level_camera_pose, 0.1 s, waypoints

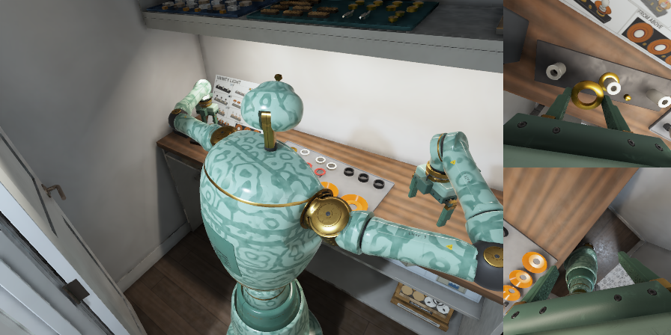R 435 686 601, -1 100 -1, 25 -1 -97, 110. L -304 806 1385, 1 100 -1, 91 -1 -41, 56. Base. Camera 1772, -7 63 78, 99 10 0
R609671400499600499525499403110 L424701596501600499591499459056 B500500500

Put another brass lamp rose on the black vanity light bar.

R609671401499600499525499403110 L424702597502600499591498459050 B509555520
